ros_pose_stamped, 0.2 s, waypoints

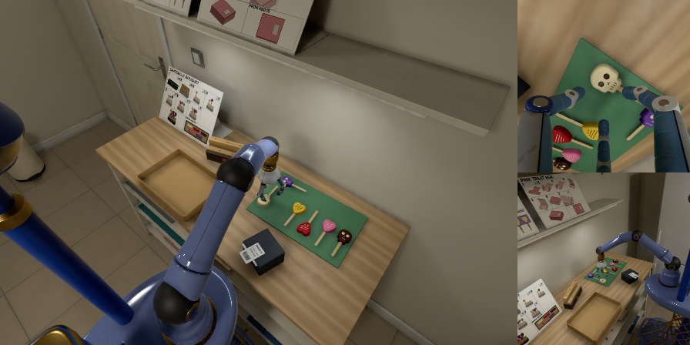R 601 159 78, -1 -3 -100, 99 12 -1, 63, tips 0 -39 147, 34 19 147, -34 20 147. Base. Camera 12 -321 1026, 50 46 -74, 67 -74 -1
pose: {position: {x: 0.6010, y: 0.1588, z: 0.0782}, orientation: {x: 0.661, y: 0.750, z: -0.016, w: 0.007}}
gripper: {position: 0.0625}
thumb: {thumb_x: 0.0000, thumb_y: -0.0392, thumb_z: 0.1465}
index: {index_x: 0.0341, index_y: 0.0194, index_z: 0.1465}
middle: {middle_x: -0.0341, middle_y: 0.0198, middle_z: 0.1466}
base: {forward: 0.0000, left: 0.0000, turn_left: 0.000}

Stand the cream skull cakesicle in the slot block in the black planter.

pose: {position: {x: 0.5885, y: 0.1735, z: 0.0619}, orientation: {x: 0.678, y: 0.735, z: 0.002, w: 0.000}}
gripper: {position: 0.0643}
thumb: {thumb_x: 0.0000, thumb_y: -0.0399, thumb_z: 0.1465}
index: {index_x: 0.0350, index_y: 0.0198, index_z: 0.1465}
middle: {middle_x: -0.0351, middle_y: 0.0202, middle_z: 0.1466}
base: {forward: 0.0000, left: -0.0001, turn_left: 0.000}
